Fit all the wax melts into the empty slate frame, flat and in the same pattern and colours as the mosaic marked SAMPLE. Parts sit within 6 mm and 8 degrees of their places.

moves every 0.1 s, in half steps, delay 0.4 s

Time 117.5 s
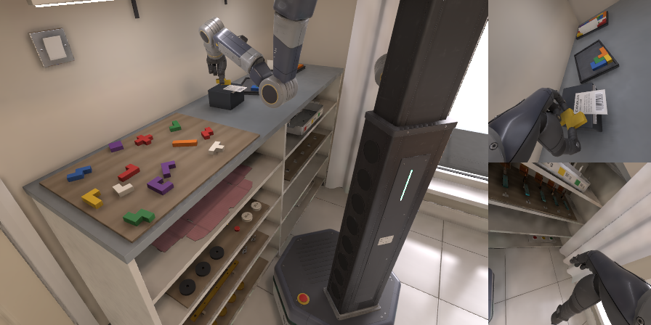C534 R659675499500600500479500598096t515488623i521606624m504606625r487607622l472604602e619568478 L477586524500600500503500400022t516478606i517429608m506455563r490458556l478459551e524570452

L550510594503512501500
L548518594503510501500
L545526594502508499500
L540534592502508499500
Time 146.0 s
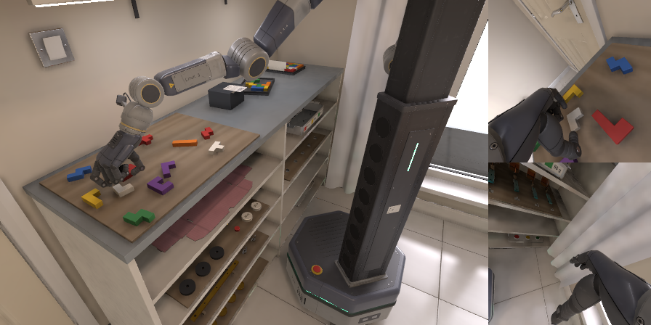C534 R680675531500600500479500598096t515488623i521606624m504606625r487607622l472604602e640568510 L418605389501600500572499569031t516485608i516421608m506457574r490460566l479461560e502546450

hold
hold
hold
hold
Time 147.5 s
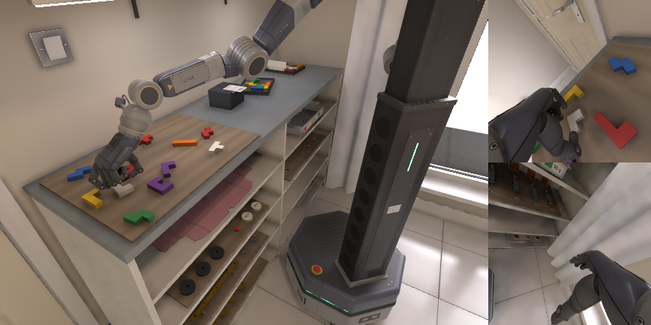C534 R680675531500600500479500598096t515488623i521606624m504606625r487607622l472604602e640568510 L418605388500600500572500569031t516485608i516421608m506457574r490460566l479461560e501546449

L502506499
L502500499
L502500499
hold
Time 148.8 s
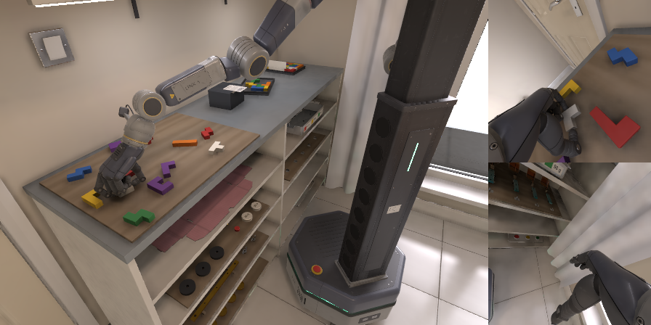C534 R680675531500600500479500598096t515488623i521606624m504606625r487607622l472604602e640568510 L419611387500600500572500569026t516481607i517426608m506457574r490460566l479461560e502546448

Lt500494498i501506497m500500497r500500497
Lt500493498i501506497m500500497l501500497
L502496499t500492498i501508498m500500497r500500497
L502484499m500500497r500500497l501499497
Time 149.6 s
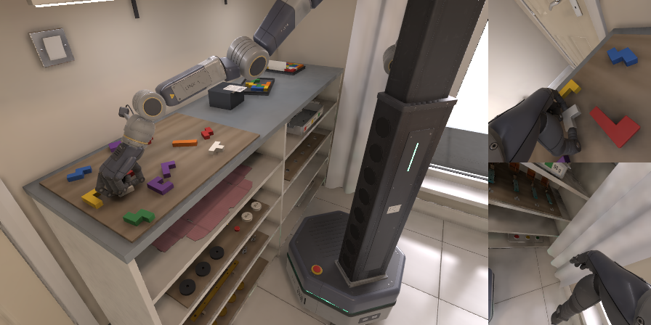C534 R680675531500600500479500598096t515488623i521606624m504606625r487607622l472604602e640568510 L419611387500600500572500569021t516479606i517429607m506457571r490460563l479461557e502546448

L502494499
Lm500499497l500499498
Lr499499498
L504496503
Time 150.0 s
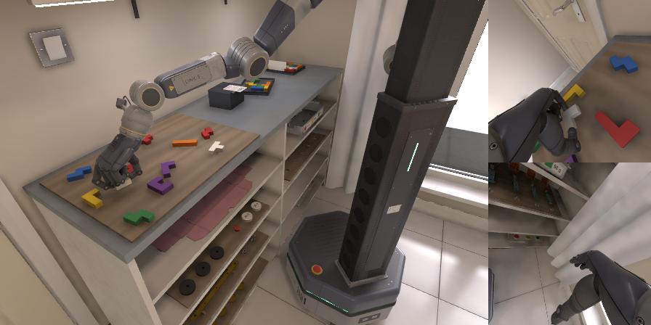C534 R680675531500600500479500598096t515488623i521606624m504606625r487607622l472604602e640568510 L419605387500600500572500569021t516478607i517429608m506456567r490460559l479460554e502547450

L507492514
L512488530500504500500r500498499l500499499
L520484550501508502500
L528482571500508500500
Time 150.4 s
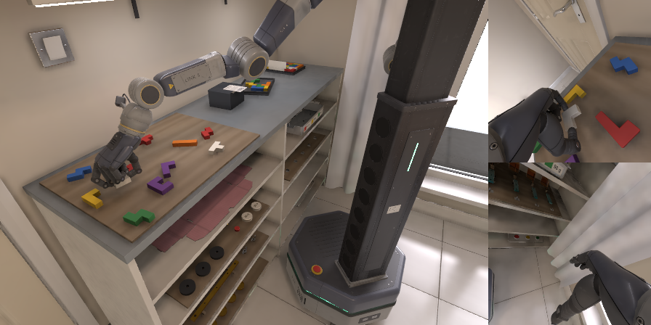C534 R680675531500600500479500598096t515488623i521606624m504606625r487607622l472604602e640568510 L419604387500600500572500569021t516478607i517429608m506456563r490459557l479459552e502547450

L533484586502510499500
L536488596502512499500
L538492601500514500500
L538494601500514500500
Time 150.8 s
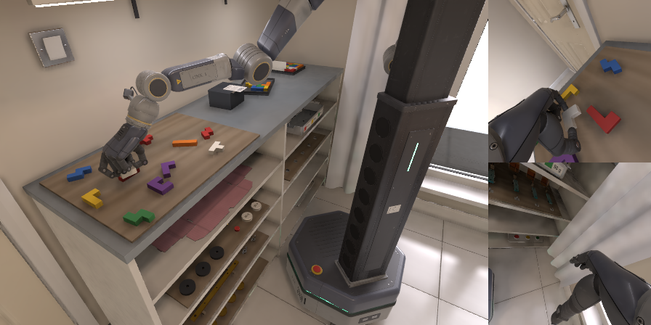C534 R680675531500600500479500598096t515488623i521606624m504606625r487607622l472604602e640568510 L422602396500600500574500567021t516478607i517429608m506455563r490457555l478458551e505552456

L540496601502514499500
L540498601502512499500
L540500601502512499500
L540500601502514499500
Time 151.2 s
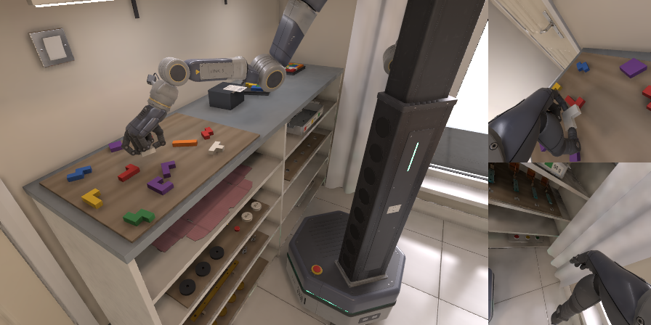C534 R680675531500600500479500598096t515488623i521606624m504606625r487607622l472604602e640568510 L429599418500600499580501559021t516478607i517429608m506455563r490457555l478458551e517562467

L541500602502514499500
L541498602502514499500
L542498600502514499500
L542500600502512499500
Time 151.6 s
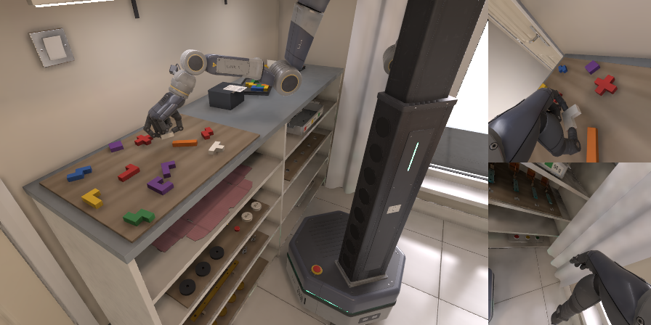C534 R680675531500600500479500598096t515488623i521606624m504606625r487607622l472604602e640568510 L438599441500600499586501551021t516478607i517429608m506455563r490457555l478458551e531568474

L544500599502512499500
L543498597502514499500
L543492597502514499500
L545484596502512499500
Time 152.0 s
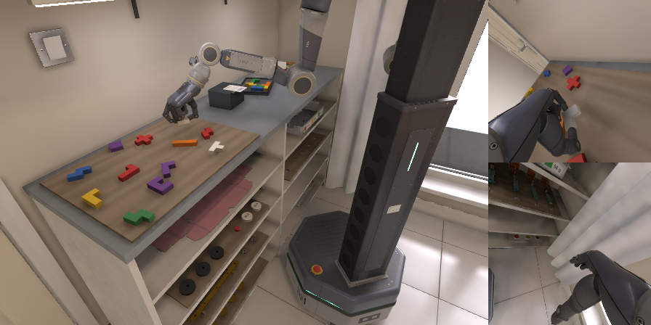C534 R680675531500600500479500598096t515488623i521606624m504606625r487607622l472604602e640568510 L447599464499600500591501542021t516478607i517429608m506455563r490457555l478458551e544572474

L545474592500512500500
L544464590500512500500
L544460590502512499500
L546462589502514499500
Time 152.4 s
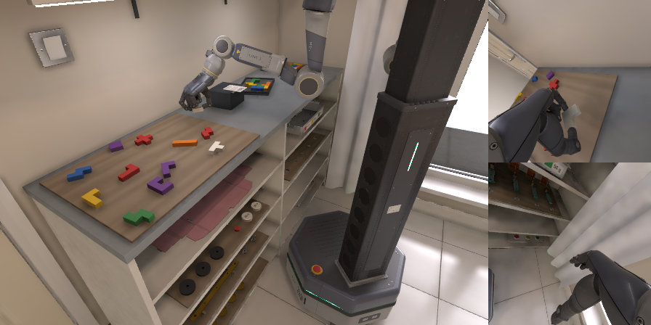C534 R680675531500600500479500598096t515488623i521606624m504606625r487607622l472604602e640568510 L456598486500600500595500533021t516478607i517429608m506455563r490457555l478458551e552572472

L548474590502514499500
L547484593502512499500
L550492594500512500500
L551496595500514500500e478496519
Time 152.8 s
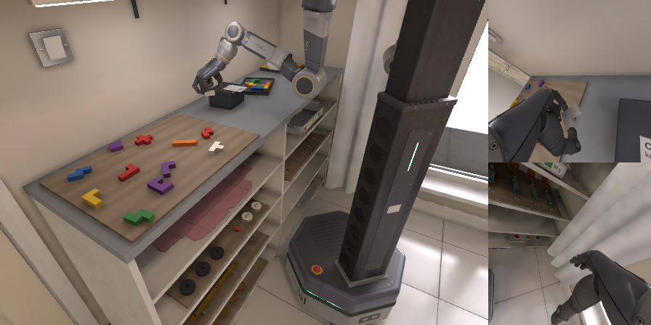C534 R680675531500600500479500598096t515488623i521606624m504606625r487607622l472604602e640568510 L465591504499600501597501525021t516478607i517429608m506455563r490457555l478458551e552572473

L552500593500514500500
L551500591502512499500
L554498594502514499500
L554500592502514499500
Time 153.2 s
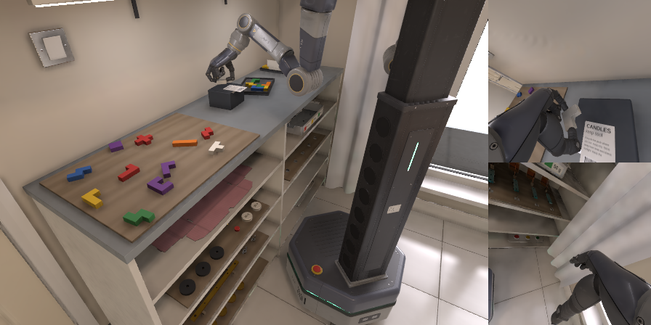C534 R680675531500600500479500598096t515488623i521606624m504606625r487607622l472604602e640568510 L477587528499600501599501514021t516478607i517429608m506455563r490457555l478458551e549572476

L553508590502514499500
L554518589500512500500
L554530587500512500500
L552536584502514499500
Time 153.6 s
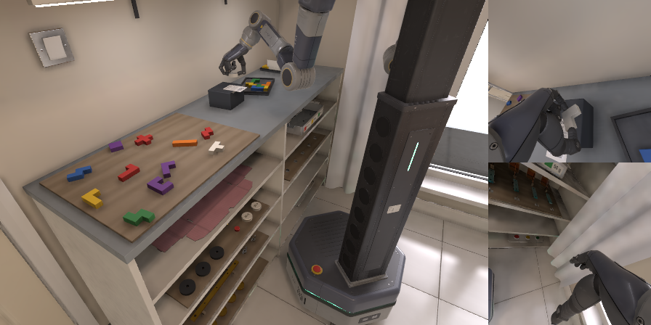C534 R680675531500600500479500598096t515488623i521606624m504606625r487607622l472604602e640568510 L488587550499600501600501503021t516478607i517429608m506455563r490457555l478458551e544570483

L552538584502512499500
L552536584502512499500
L555528585502514499500
L555520585502512499500
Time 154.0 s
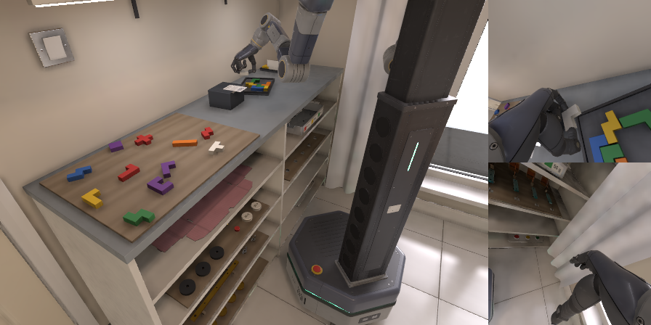C534 R680675531500600500479500598096t515488623i521606624m504606625r487607622l472604602e640568510 L500593570499600501600501494021t516478607i517429608m506455563r490457555l478458551e542567493

L547516575503510501500
L539516561503510501500
L527514542502508499500
L517508525
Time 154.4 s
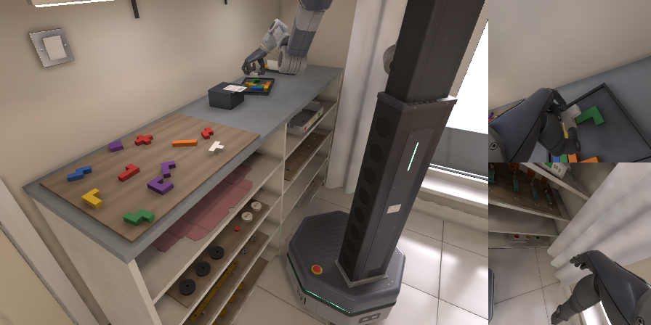C534 R680675531500600500479500598096t515488623i521606624m504606625r487607622l472604602e640568510 L512600590500600501599500484021t516478607i517429608m506455563r490457555l478458551e542562504

L507504510
L503500501
hold
hold
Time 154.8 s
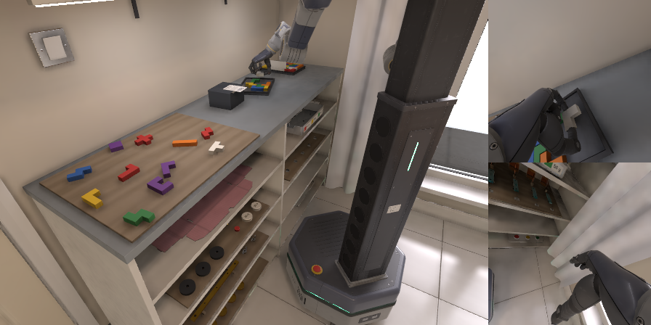C534 R680675532500600500479500598096t515488623i521606624m504606625r487607622l472604602e640568510 L519604602500600501598501478021t516478607i517429608m506455563r490457555l478458551e544556515

hold
hold
L498498496
hold
L498498496
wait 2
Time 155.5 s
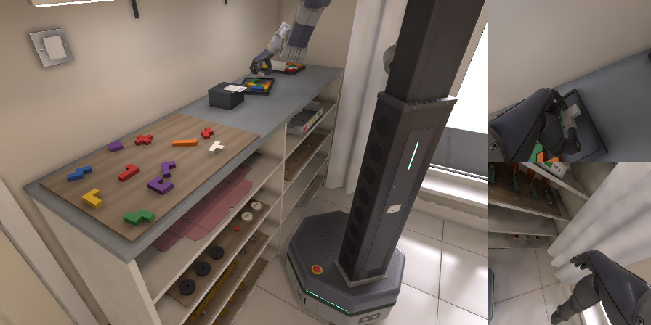C534 R680675531500600500479500598096t515488623i521606624m504606625r487607622l472604602e640568510 L520604603500600502598501478021t516478607i517429608m506455563r490457555l478458551e545555517

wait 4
L501504497500502500500
L501510497497502499500
L499510498
L500506500
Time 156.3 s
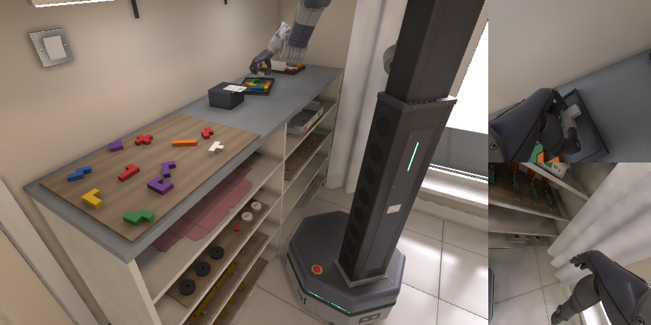C534 R680675531500600500479500598096t515488623i521606624m504606625r487607622l472604602e640568510 L520604603500600502598501478021t516478607i517429608m506455563r490457555l478458551e545555516

L502506499t502493498i502509496
L501506497
L498508496
L497510495
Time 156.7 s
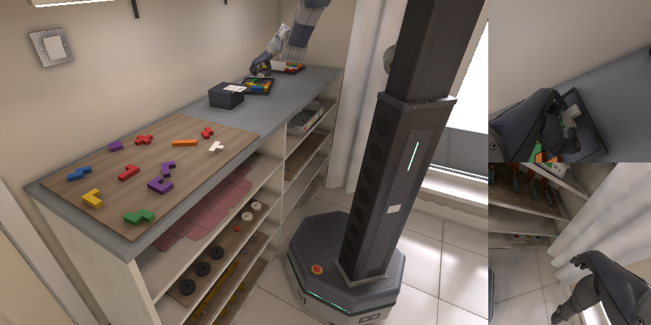C534 R680675531500600500479500598096t515488623i521606624m504606625r487607622l472604602e640568510 L520606603500600500597500477021t516478607i517429608m506455563r490457555l478458551e545555517

L497510495
L498508496
L501506497
L501504497
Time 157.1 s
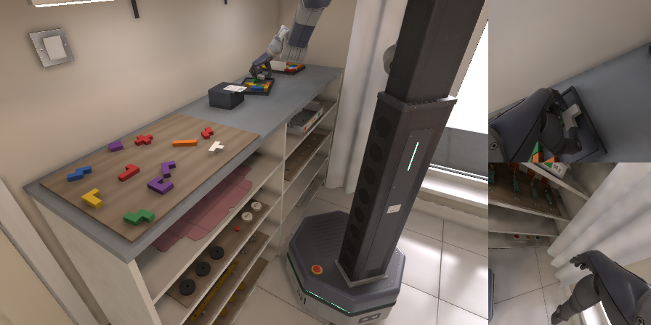C534 R680675531500600500479500598096t515488623i521606624m504606625r487607622l472604602e640568510 L520608603500600501597500477021t518479607i517429607m506455563r490457555l478458551e545555517

hold
hold
hold
hold
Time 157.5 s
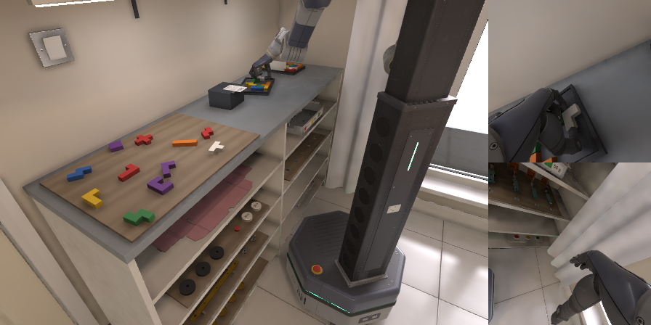C534 R680675531500600500479500598096t515488623i521606624m504606625r487607622l472604602e640568510 L519610602500600501597500477021t518479607i517429607m506455563r490457555l478458551e545555516

hold
hold
Lt499492498i501508497
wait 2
Lt500496499i500504499
Lt501500500i500501500
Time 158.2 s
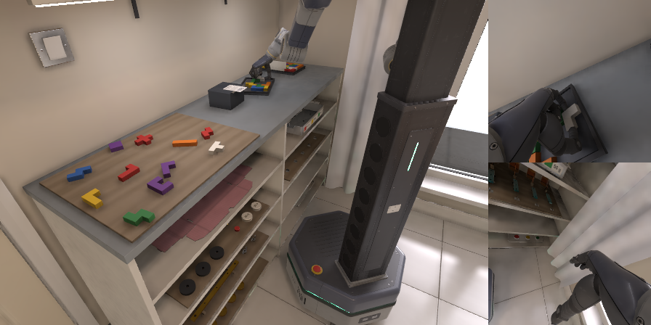C534 R680675531500600500479500598096t515488623i521606624m504606625r487607622l472604602e640568510 L519610602500600501597500477021t518479607i517429607m506455563r490457555l478458551e545555516

Lt501502500i500499500
Lt500503500i500498500
Lt498504500i500496500
Lt497505501i499494500m500501503r500501502l500501501
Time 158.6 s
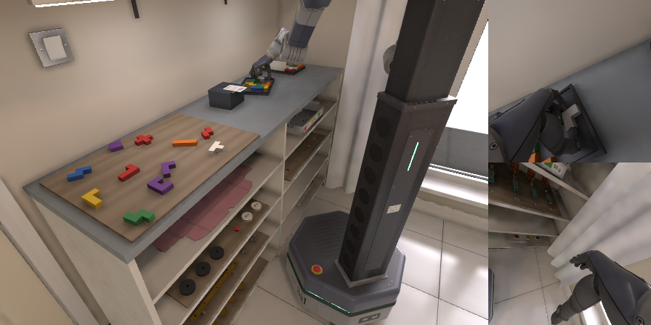C534 R680675531500600500479500598096t515488623i521606624m504606625r487607622l472604602e640568510 L519610603500600501597500477021t517478607i517429607m506455563r490457555l478458551e545555516

Lt499503500i499496500m500500506r500504504l501502505
Lm500501507r500501505l500502504
Lm500500506r500501503l501502506
Lm500500505r500499505
